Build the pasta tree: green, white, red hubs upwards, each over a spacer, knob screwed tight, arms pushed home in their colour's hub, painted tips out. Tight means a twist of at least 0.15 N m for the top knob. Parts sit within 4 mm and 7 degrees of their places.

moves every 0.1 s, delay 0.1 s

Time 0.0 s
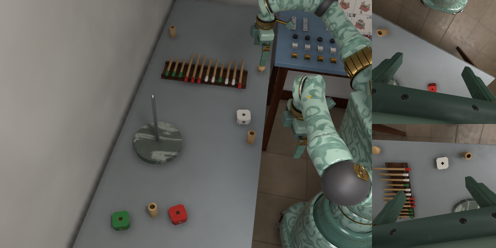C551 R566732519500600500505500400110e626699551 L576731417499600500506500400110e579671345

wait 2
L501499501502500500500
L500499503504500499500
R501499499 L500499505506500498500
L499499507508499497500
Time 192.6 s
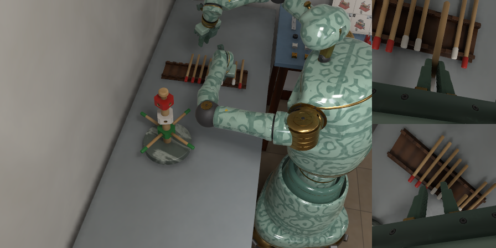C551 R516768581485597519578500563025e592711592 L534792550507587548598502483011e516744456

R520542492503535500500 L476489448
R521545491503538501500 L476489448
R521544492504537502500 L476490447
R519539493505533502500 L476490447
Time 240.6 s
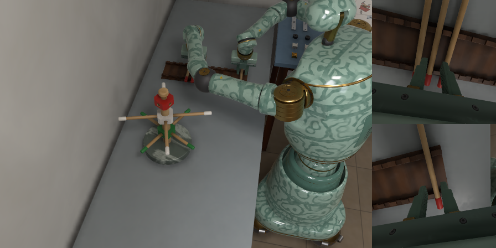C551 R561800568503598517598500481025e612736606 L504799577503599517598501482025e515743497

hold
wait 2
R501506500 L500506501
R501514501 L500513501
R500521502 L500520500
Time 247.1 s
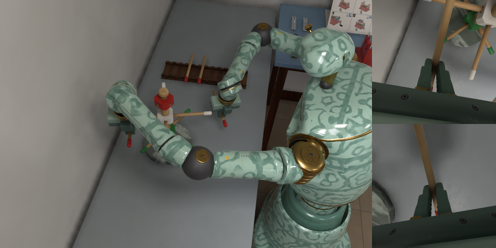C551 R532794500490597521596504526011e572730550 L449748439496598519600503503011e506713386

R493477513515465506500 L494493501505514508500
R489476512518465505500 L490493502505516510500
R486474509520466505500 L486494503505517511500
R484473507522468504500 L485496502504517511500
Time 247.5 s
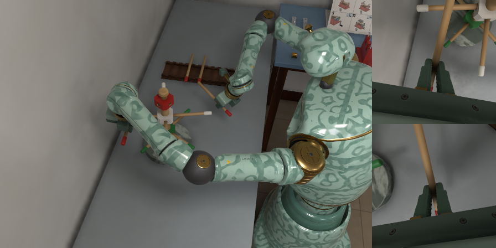C551 R529784505467589532569500572011e575716550 L446745440489596527597515483011e506714383

R482473506523469503500 L488499501504517512500
R482473505525470502500 L493502499504517513500
R483473504527472502500 L499503498503516513500
R483472504529474502500 L506504497502514512500
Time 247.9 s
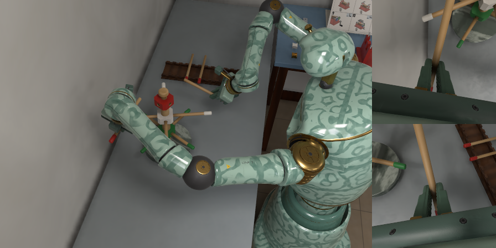C551 R521772508446574540528471592011e576701546 L441745441481591536585534460011e506717379

R483472505531475501500 L510505498502512510500
R484472505532477500500 L511505499502509508500
R484472505533479500500 L511504501501507505500
R484472504534481500500 L509502503501504503500
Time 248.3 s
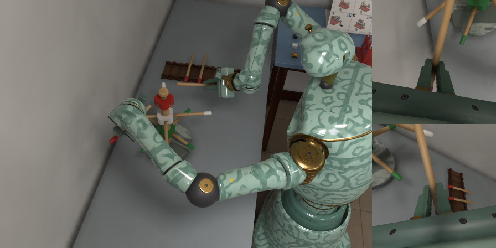C551 R513760510428553545495431572011e579688536 L444747440473586543570548447011e508722369

R485473503533484500500 L507501503500502501500
R485477499528488500500 L504500503
R486484496520492500500 L502499502500500500500
R491491495511496501500
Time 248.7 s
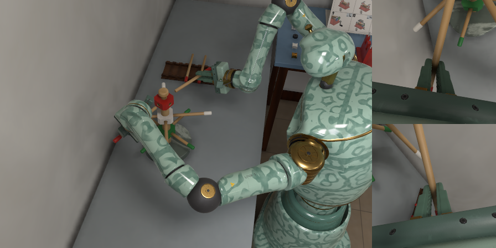C551 R506749511417531546481406528011e581679524 L447748441473585545566550444011e509723367

R495496495504499501500 L501499500
R498499496
hold
hold
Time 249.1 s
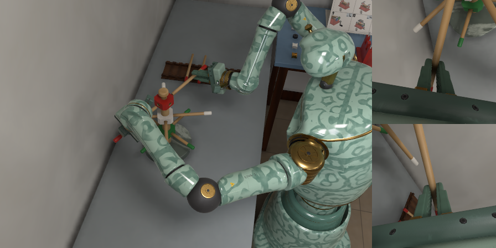C551 R503747509415525546481403517011e580678520 L447748442473585545566550444011e509723367

L501499500
hold
R499499499 L502499501
R498499498500501500500 L503499503
R497500496 L504499505
R496500495500501500500 L505500506
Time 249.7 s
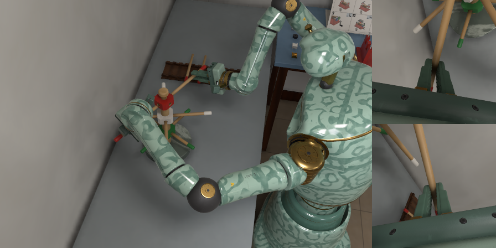C551 R502747509415526547481403517011e579679519 L447748442473585545566550444011e509723367

R496499495 L506500506
R497499495 L506499505
R498500496 L504499503
R499499497 L503499503
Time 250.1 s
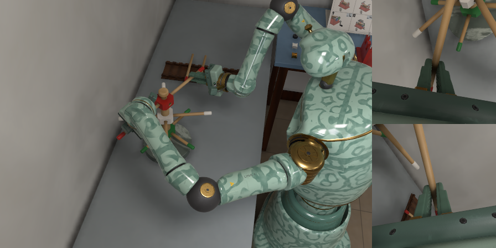C551 R500747506416526548481403518011e578680517 L449748444473585544566550444011e509723368

hold
hold
R500499499 L501500502501501500500
R501499501 L500500500
R502499501 L500499499
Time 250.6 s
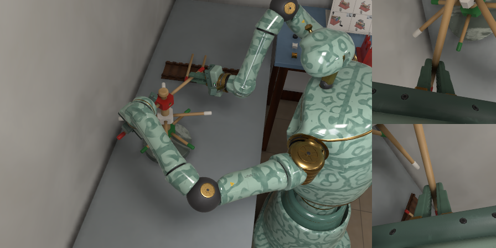C551 R500747506416526548481404518011e578680517 L449748444472585545566550444011e509723368

hold
R502500501500500500500
hold
R502500501500500500511 L500499499500500500511
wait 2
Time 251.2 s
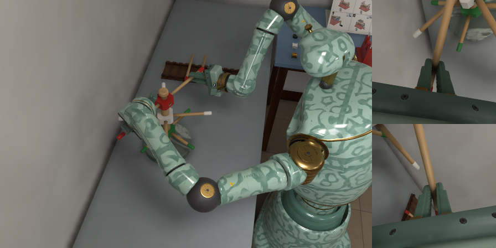C551 R500747507416526548481404518019e578680518 L449748444473585545566551444019e509723368

hold
R502499501 L500499498
R506499507501502499500 L495500493499499501500
R512499516501504499500 L488500486497498502500
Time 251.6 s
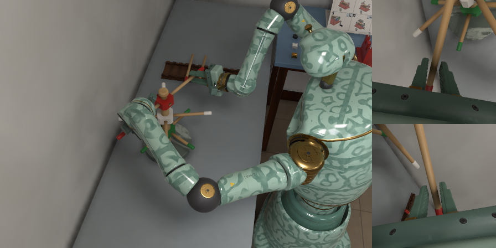C551 R501747507416526548480404517022e578679518 L449748444473585545566551444022e509723367

R519500526501507499500 L478501476495497504500
R525500533502508499500e511490506 L472502469495496505500
R522500529502507499500 L477502472495496504500
R515500519501505499500 L485501480496497503500
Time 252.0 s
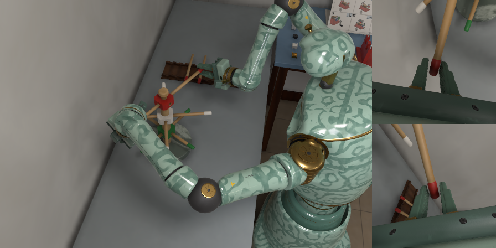C551 R510747519422526556480403517022e582676520 L439749433466586538566550444022e509722367

R508500510 L492500491
hold
R501499500500501500500
R500499500500501500478 L501499500500500501479
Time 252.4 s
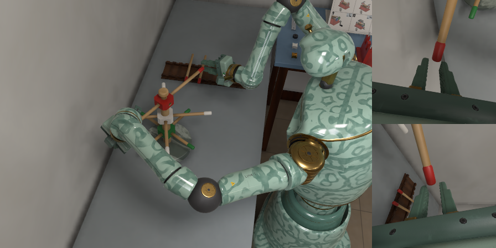C551 R513747523424526559480404518022e584675522 L435749429464586535566550444022e509722367

hold
R501500500 L501499500500500500500
hold
R500499499
R498499497 L503499503
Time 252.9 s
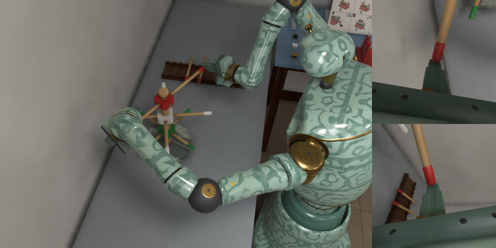C551 R513747523424527560480404518000e583675522 L436749429463586535566550444000e510722366

R497500494 L505499506
R496499493 L506499507
R495499492 L508499509
R493499489 L510499512
